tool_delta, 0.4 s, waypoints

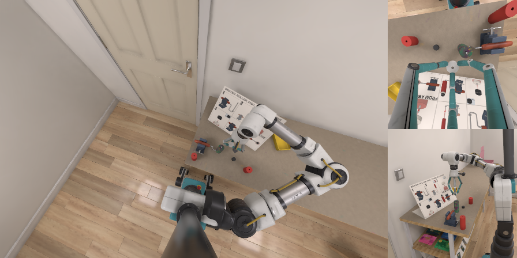R 224 765 198, -1 100 0, -54 0 84, 28, tips 0 -20 198, 18 11 199, -18 11 199. Base. Camera 943, 0 93 36, 100 0 0

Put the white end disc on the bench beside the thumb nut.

R445473608501500509485t500512496i483491494m515490494 B500500500
